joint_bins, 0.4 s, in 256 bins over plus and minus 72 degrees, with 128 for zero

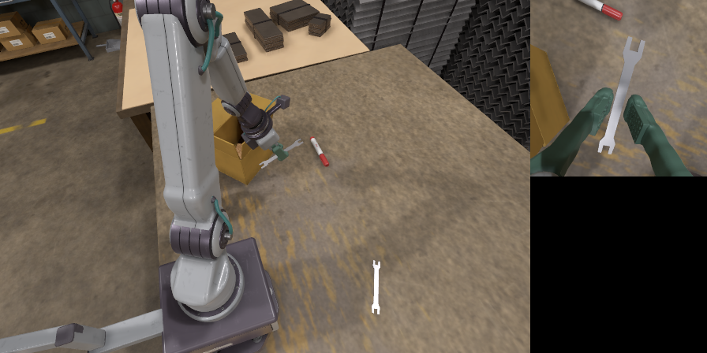R joints 28 23 135 -67 20 -64, 286 -226 202, 7 -39 -92, -99 -16 0, 14. Camera -170 -101 741, 58 -10 -81, -28 -96 -9

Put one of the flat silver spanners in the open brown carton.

116 125 104 178 146 51 24
